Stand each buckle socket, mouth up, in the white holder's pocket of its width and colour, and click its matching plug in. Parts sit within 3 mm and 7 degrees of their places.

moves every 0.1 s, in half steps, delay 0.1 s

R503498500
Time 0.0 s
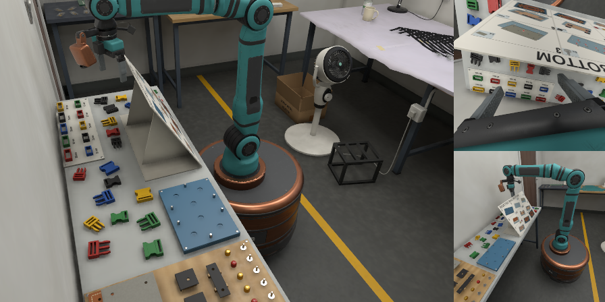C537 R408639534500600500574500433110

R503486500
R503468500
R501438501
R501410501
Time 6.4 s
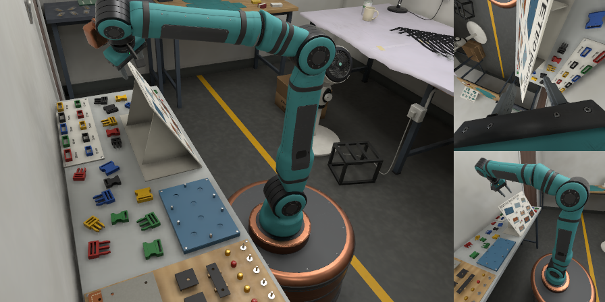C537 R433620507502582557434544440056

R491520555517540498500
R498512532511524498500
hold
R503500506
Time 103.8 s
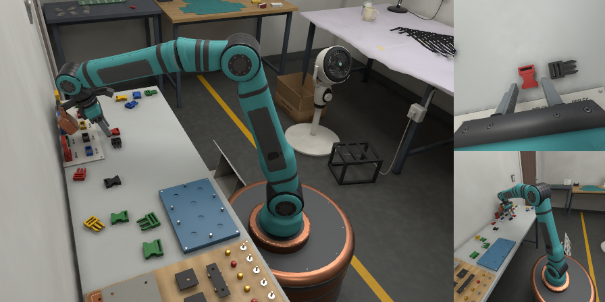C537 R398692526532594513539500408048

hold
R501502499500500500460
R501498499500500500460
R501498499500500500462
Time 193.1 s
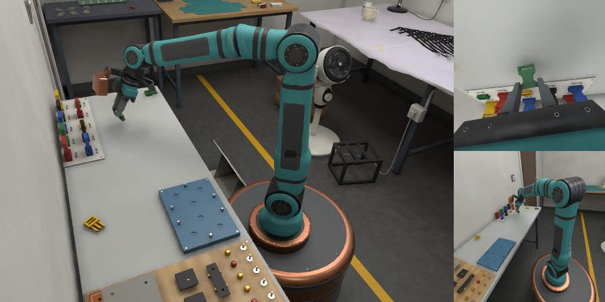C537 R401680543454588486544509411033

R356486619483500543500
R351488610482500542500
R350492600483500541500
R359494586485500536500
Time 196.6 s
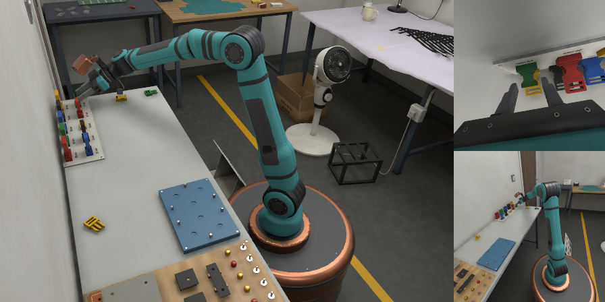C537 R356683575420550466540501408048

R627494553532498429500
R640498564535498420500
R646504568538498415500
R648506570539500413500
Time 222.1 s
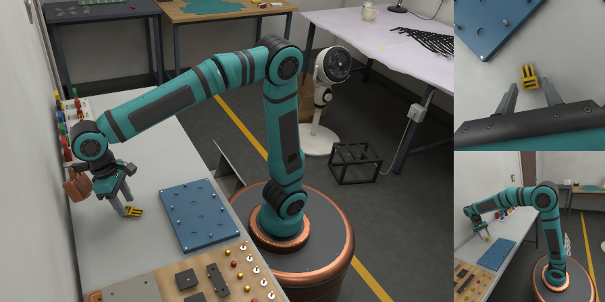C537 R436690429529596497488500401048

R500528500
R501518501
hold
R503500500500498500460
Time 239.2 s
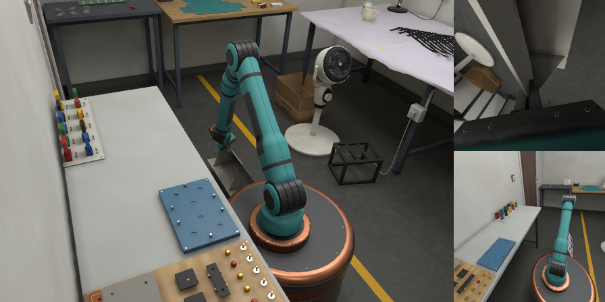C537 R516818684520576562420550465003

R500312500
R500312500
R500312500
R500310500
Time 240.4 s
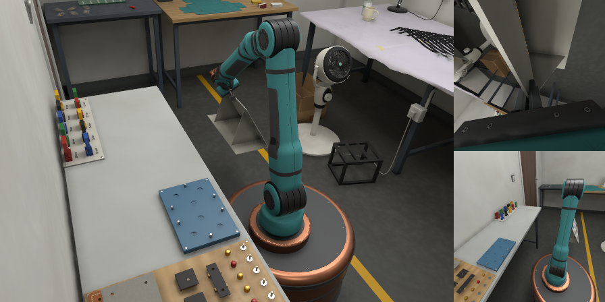C537 R516732684520576562420550465003

R501312499
R500312500
R500312500
R501312499
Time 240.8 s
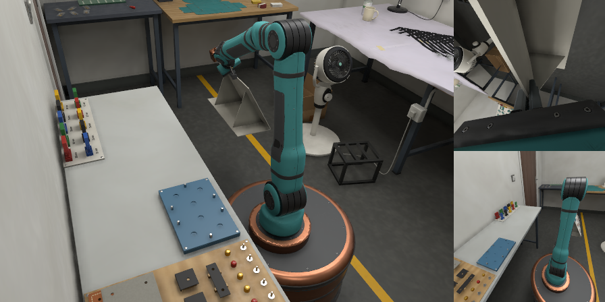C537 R516703684520576562420550465003

R501314499
R501312499
R501314499
R499312496
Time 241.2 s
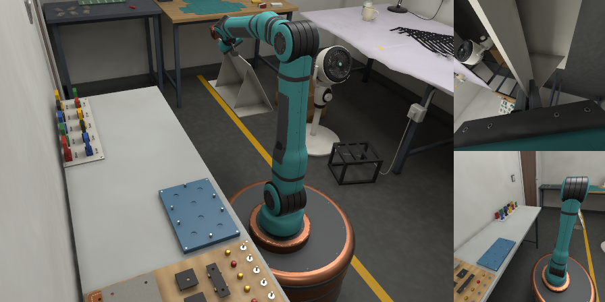C537 R516674684520576562420550465003

R499322493
R499370493
R500424494
hold
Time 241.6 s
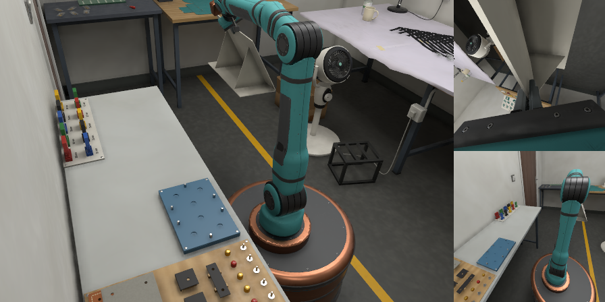C537 R516649683520576562420550465003

hold
hold
hold
hold
hold
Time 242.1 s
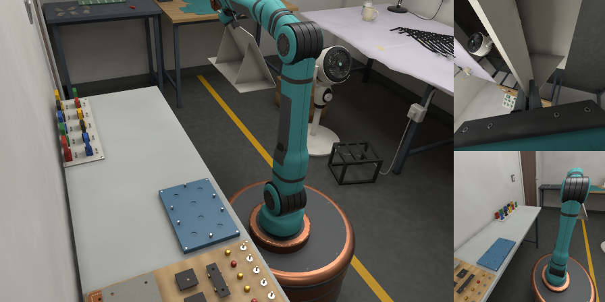C537 R516644683520575563420550466003

hold
R503498497
hold
hold
R501496499
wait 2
R489448474
R476404448
R456382410
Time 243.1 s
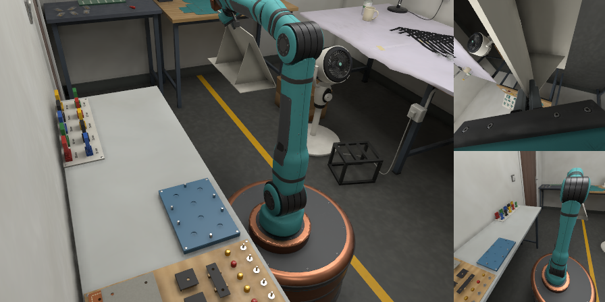C537 R516643683520575563420550466003

R440398381
R429434358
R423460345
R419482338
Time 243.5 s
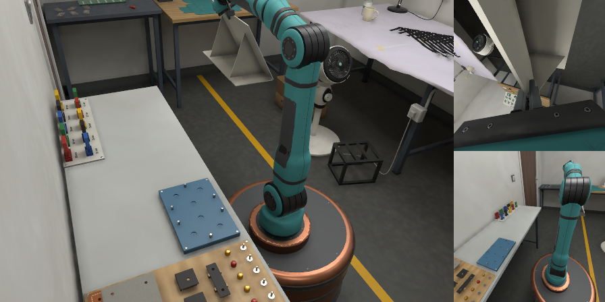C537 R508627667520575563420550466003

R417494336
R417498336
R417498336
R417500336
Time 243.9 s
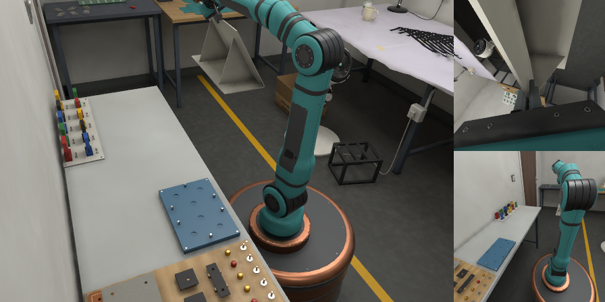C537 R497625644520575563420550466003

R419498335
R419500335
R420498336
R419500338
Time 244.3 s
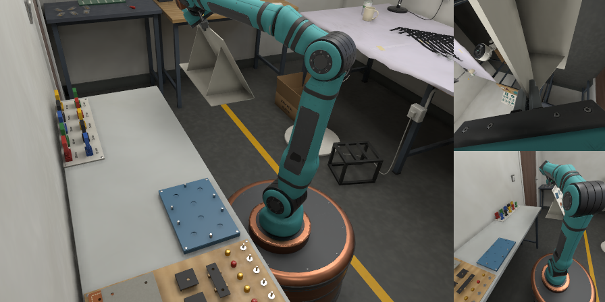C537 R482625615520575563420550466003

R419500338
R417500336
R417500336
R417500336
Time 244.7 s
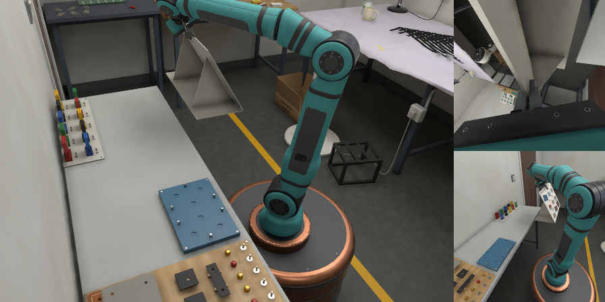C537 R469625590520575563420550466003

R417500336
R420500336
R419498335
R419498335
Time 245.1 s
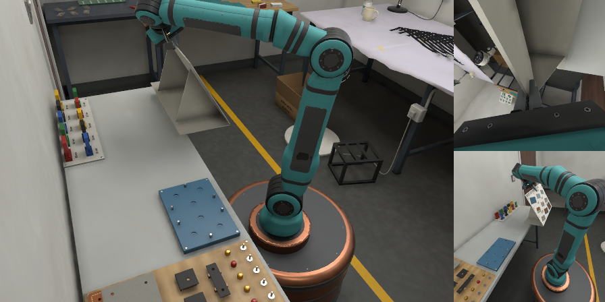C537 R456625564520575563420550466003

R417500336
R419500338
R423506345
R435526369
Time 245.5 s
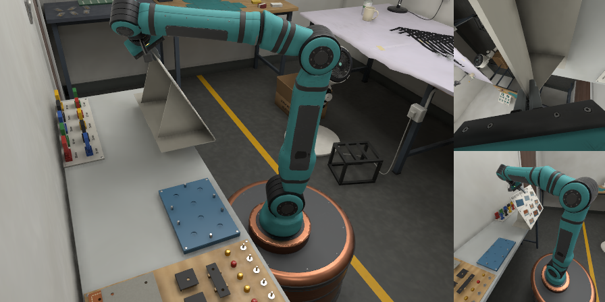C537 R443625539520575563420550466003

R451550401
R472562441
R488562470
R498546489
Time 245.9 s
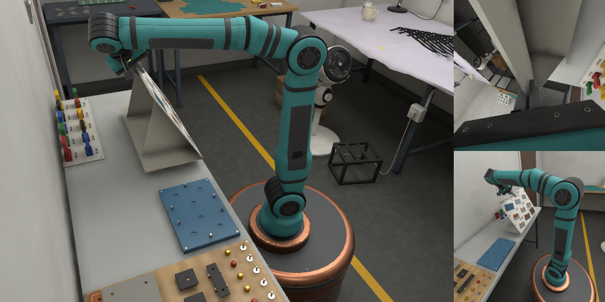C537 R434631521520575563420550466003

R502530496
hold
hold
hold
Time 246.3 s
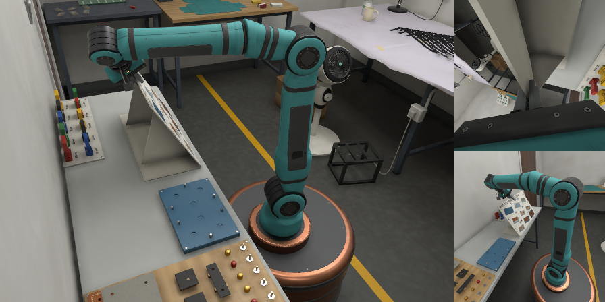C537 R434637519520575563420550466003

hold
R503500500500500500540
R503500500500500500540
R503500500500500500540
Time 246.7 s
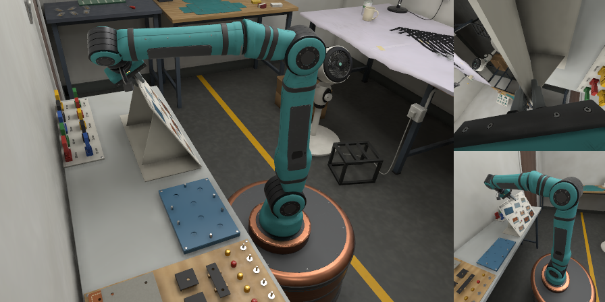C537 R434637519520575563421550466021

R503498500500500500524
hold
hold
R501494501
R497478500
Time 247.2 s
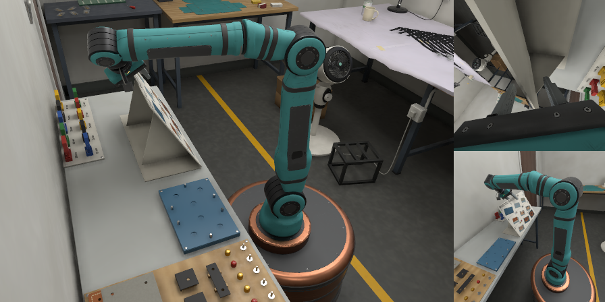C537 R434638519520575563421550466056

R492454497
R485422492
R483396491
R501388499
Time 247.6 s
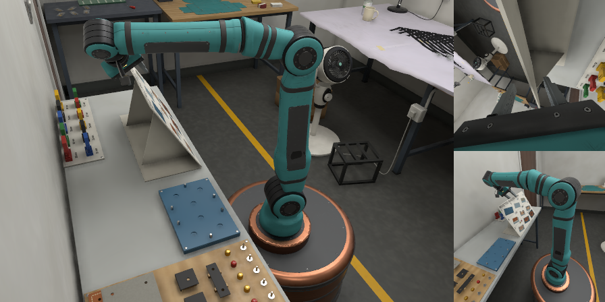C537 R432630519520575563421550466056

R525396509
R542416515
R543438517
R531462512
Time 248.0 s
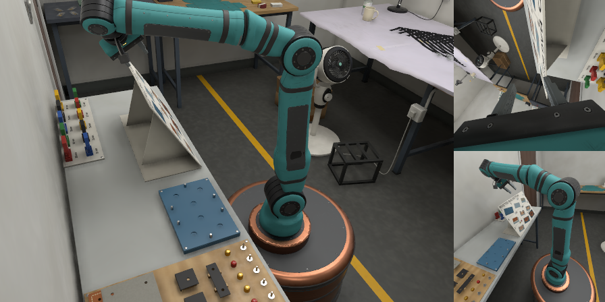C537 R435615520520575563421550466056

R517482506
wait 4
R504496502
hold
R506496503
hold
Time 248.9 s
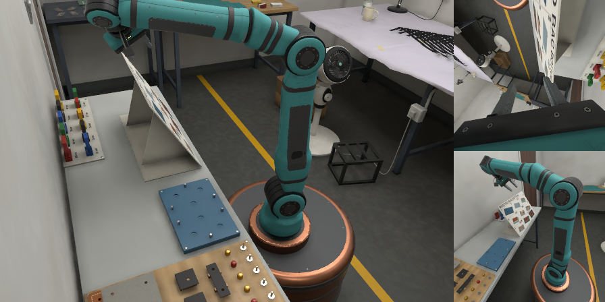C537 R437612521520575563421550466056

R506498500
hold
hold
hold
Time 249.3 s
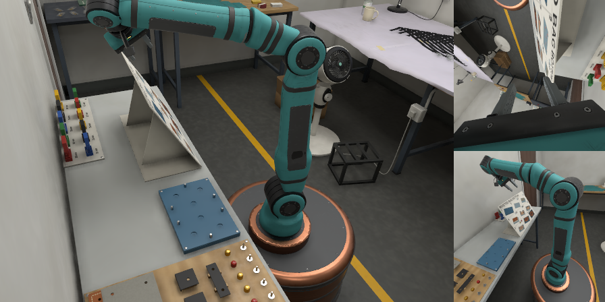C537 R437612521520575563421550466056

hold
hold
hold
hold
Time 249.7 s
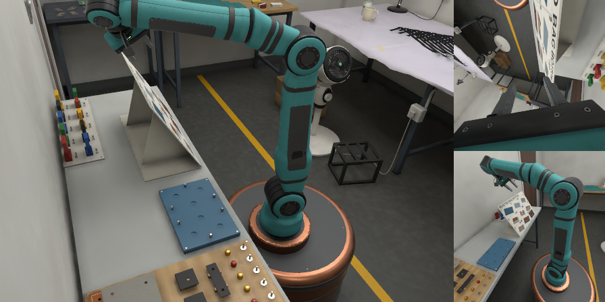C537 R437612521520575563421550466056

hold
hold
hold
hold
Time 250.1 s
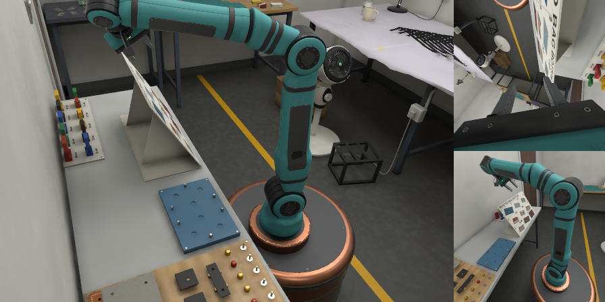C537 R437612521520575563421550466056

done
